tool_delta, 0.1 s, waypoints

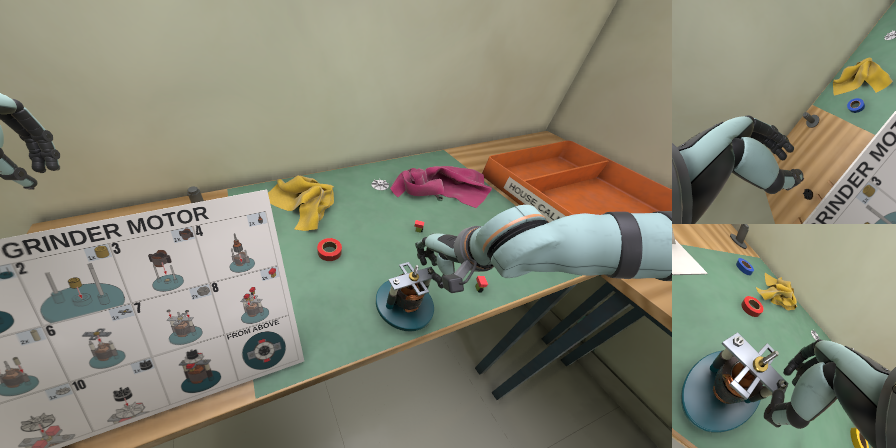R 181 421 319, 0 100 0, -33 0 94, 14, tips 14 22 89, 14 59 92, 5 37 60. L -344 183 278, 0 100 0, 22 0 -98, 23, tips 13 -22 104, 20 -57 105, 5 -57 106. Base. Camera 510, 1 68 73, 100 -2 0

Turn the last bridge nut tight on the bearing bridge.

R500500498500500500501t503498502i501497500m500500502 L499500500500500500499i500500500m500500500 B500500500
